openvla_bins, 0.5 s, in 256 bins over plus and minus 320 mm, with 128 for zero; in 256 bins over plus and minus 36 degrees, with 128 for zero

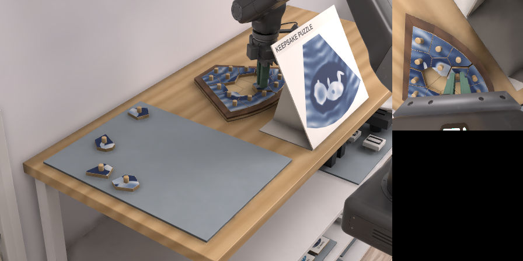R 180 -133 1781, -1 85 53, 31 51 -81, 10. Base. Camera 874, 1 -85 -53

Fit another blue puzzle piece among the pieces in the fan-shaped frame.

129 130 129 128 128 128 1 128 128 128
